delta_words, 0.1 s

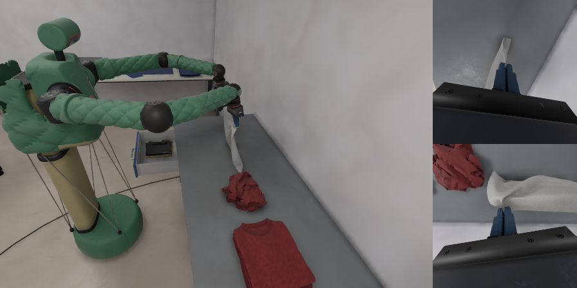R 155 649 1111, 20 98 5, -45 5 89, 2. L 83 648 1446, 21 98 5, 96 -21 21, 2. Base. Camera 1814, 3 58 81, 100 -5 0

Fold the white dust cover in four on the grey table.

R left 32 down 12 near 7 tipnear 1 tipleft 3 open 1 L left 32 down 13 near 8 tipnear 1 tipleft 3 close 2
